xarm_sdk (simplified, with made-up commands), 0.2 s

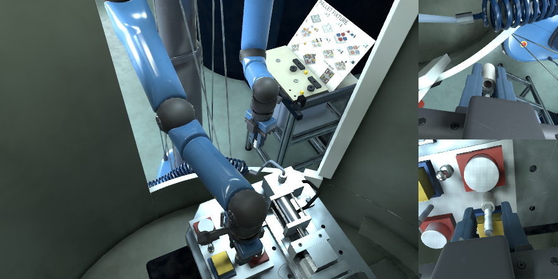R 684 -171 458, 0 0 -100, 100 -4 0, 36. L 358 83 388, 5 -3 -100, -98 -21 -4, 19. Base. Camera 916 -361 1252, -57 27 -78, 43 90 0
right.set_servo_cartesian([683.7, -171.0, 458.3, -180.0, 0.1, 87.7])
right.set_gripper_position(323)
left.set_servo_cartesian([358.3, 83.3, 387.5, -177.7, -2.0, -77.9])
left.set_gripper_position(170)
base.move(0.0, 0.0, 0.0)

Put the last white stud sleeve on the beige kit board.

right.set_servo_cartesian([683.0, -170.6, 431.9, -180.2, 0.1, 87.7])
left.set_servo_cartesian([358.5, 83.4, 387.4, -177.8, -2.0, -77.9])
left.set_gripper_position(79)
base.move(0.1, -0.1, 0.0)
